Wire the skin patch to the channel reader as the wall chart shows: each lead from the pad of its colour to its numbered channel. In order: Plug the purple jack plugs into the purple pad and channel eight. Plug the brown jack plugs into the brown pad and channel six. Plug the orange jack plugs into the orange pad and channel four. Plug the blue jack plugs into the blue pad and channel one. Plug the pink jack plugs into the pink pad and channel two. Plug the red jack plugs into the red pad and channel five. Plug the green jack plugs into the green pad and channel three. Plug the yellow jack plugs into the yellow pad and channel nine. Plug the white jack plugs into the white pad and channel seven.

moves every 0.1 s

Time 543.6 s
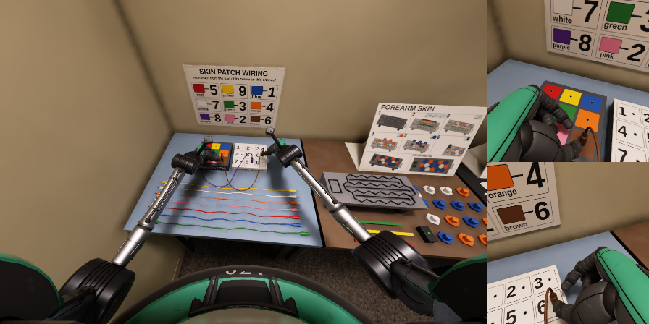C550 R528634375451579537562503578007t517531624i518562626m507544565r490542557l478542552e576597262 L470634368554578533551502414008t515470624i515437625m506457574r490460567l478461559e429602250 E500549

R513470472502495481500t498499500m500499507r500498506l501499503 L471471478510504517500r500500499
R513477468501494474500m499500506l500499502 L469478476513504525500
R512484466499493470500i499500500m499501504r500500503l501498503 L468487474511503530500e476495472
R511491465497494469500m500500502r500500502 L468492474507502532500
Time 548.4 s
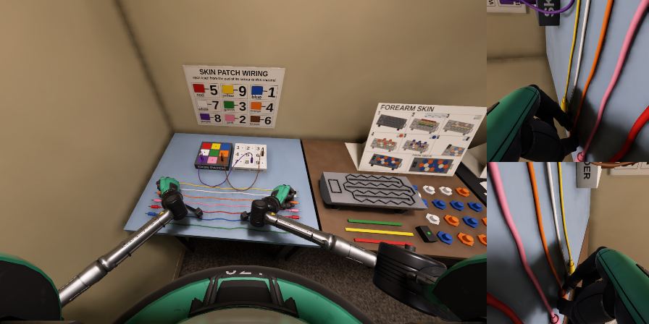C550 R548653323576565498507495600000t514537624i516558626m506544568r491540559l479539554e581597258 L418652333424564509492505400000t514463624i516442626m506456568r490460560l479460554e408596236 E500549

R494483506500500501500m500500497r499501497l500500498 L507484504500500498500m500500497r500499497l500499498
R489470512501501506500t501511497i502488496m500500497l500501498 L513470511501498493500t502489496i502513495m500500497l500499498
R484462517502501513500t501508498i501492497m500500497 L519461516502496487500t501493498i501509497r500499498e501500511
R482458522503502520500t501507498i501493498m500501498r500502500 L523457520504494480500t501493498i501507497m500499498r499499499
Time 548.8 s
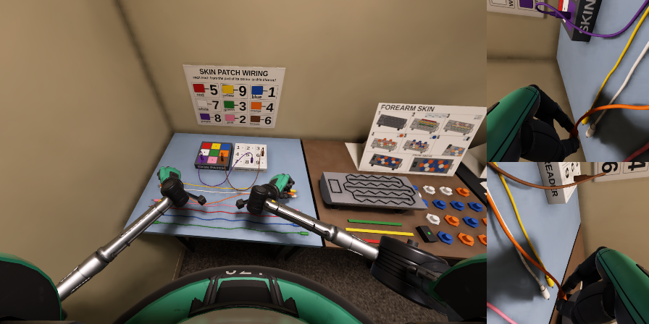C550 R543640329567574499508494599000t514535625i516557626m506544564r490541557l479540552e581596260 L424640338433574508497508400000t514465624i516443626m506456565r490459557l478459552e408596239 E500549

R481459525504502525500m500501500l500501500e504494509 L524459523505493475500i501506498m500499500
R480462528504502528500m500500501r500501501l500501501 L525462525506492472500r500499501l500500501
R480466529504502529500 L526466525506492471500
R479470530505502529500 L527470526506492471500
